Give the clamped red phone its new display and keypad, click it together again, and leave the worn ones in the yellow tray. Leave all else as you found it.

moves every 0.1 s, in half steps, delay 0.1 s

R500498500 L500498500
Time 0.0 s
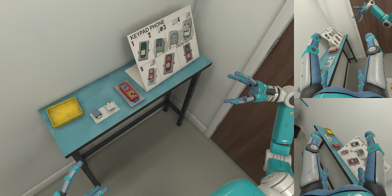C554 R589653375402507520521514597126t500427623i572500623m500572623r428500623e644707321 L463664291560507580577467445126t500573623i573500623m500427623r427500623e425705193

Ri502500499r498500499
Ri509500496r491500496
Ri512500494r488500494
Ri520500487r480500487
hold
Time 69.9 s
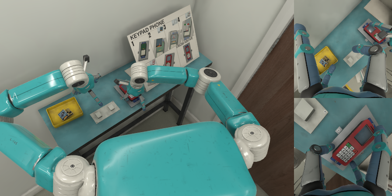C554 R492707401487598517579500561057t500465623i590500613m500535623r410500613e570664392 L446670384495589546579475556060t500537618i596500609m500464617r405500610e386642326

R493476509t500504501i505500496m500495500r495500496
R483478522497500499500t500511501m500488500
R476486531497500497500t500512500m500487500
R474494532497500497500t500505499m500494499
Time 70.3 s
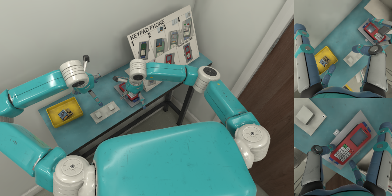C554 R489703405488598516579500561043t500472624i596500609m500529624r404500609e566661391 L446670384495589546579475556060t500537618i596500609m500464617r405500610e386642326

R480498525t500515494i497500503m500479491r503500503
R488498513t500504499i500500501m500494498r500500501
R497498503t500513495i497500503m500482492r503500503
R499502498500500500500t500497503i501500499m500506504r499500499
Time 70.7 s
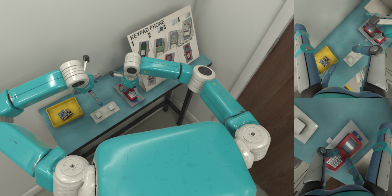C554 R485703410489598515579500561018t500483621i595500609m500515619r405500609e562659390 L446670384495589546579475556060t500537618i596500609m500464617r405500610e386642326

R501508497t500504499i500500499m500495499r500500499
R501510497t500494503i502500498m500510505r498500498
R502512499t500494502i503500497r497500497
R503516501t500493503i502500498r498500498
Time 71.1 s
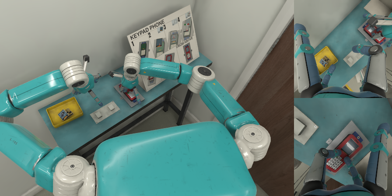C554 R485704409488598515579500561014t500485620i593500611m500513620r407500611e562660390 L446670384495589546579475556060t500537618i596500609m500464617r405500610e386642326

R503522501t500492504i502500498m500509504r498500498
R502522499t500491504m500511504
R503520501499500498500t500490505i502500498m500512505r498500498
R503520501t500488505m500513505 L499498503
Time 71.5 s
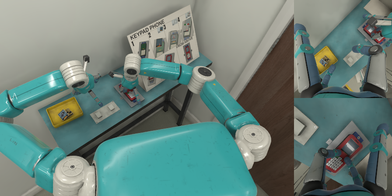C554 R485705409488598515579501561015t500485620i592500612m500514620r408500612e562660390 L446670384495588546579475556060t500537618i596500609m500464617r405500610e386642326

Rt500487506i502500498m500514506r498500498
R503518501t500483506i502500498m500518506r498500498
R503506501t500482506i502500498m500520506r498500498e499510498
R503492501t500480506m500521506
R503482497t500483505m500519505
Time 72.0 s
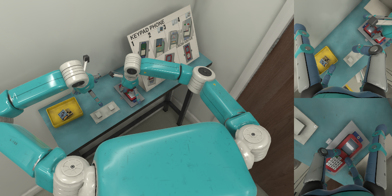C554 R485704410488598514579501561029t500478623i590500614m500521622r410500613e562661390 L446670384495589546579475556060t500537618i596500609m500464617r405500610e386642327

R510474494503500501500t500491501m500518502
R526472485508500503500t500495498m500508498
R544480476511500506500t500497497m500503497
R558490468514500507500t500499498m500499498
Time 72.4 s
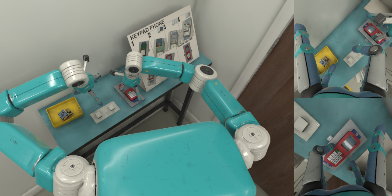C554 R489700408487598518579499562061t500464625i590500614m500538625r410500614e569660392 L445670384495589546579475556060t500537618i596500609m500464617r405500610e386642326

R567494467516500509500
R567494473516500509500
R564494483514500509500
R566494493514500509500
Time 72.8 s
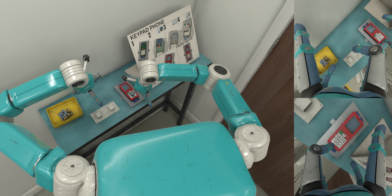C554 R502698402480594529579497561061t500463623i590500614m500537623r410500614e585662395 L445670384496589546579475556060t500537618i596500609m500464617r405500610e386642326

R568494503516500509500e577514498
R571494515516500509500
R572494523516500509500
R575492531519500510500
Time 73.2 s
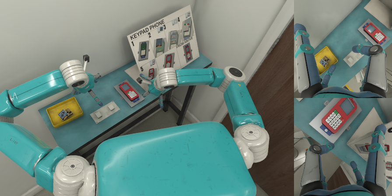C554 R515698403475589539579496561061t500463623i590500614m500537623r410500614e598664394 L445670384496589546579475556060t500537618i596500609m500464617r405500610e386642326

R573492531519502510500
R560494528516502509500
R545496521511500506500
R524496512
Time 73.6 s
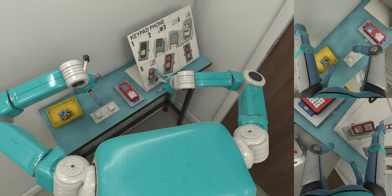C554 R531697411469580551580493560061t500463623i590500614m500537623r410500614e620664388 L446670384495589546579475556060t500537618i596500609m500464617r405500610e386642326

R508496503503500501500
hold
R501498497
hold
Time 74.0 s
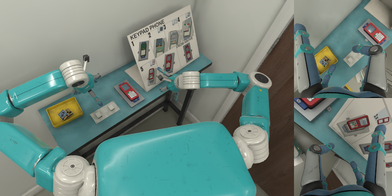C554 R533696412468579552580493560061t500463623i590500614m500537623r410500614e621664388 L445670384495589546579475556060t500537618i596500609m500464617r405500610e386642326

hold
hold
hold
hold
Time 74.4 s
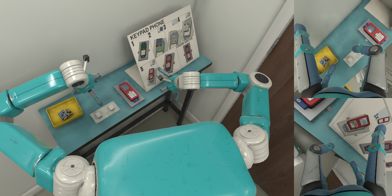C554 R533696412468579552580493560061t500463623i590500614m500537623r410500614e621664388 L445670384495589546579475556060t500537618i596500609m500464617r405500610e386642326

hold
hold
hold
hold
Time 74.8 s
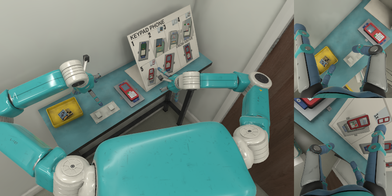C554 R533696412468579552580493560061t500463623i590500614m500537623r410500614e621664388 L445670384495589546579475556060t500537618i596500609m500464617r405500610e386642326

done
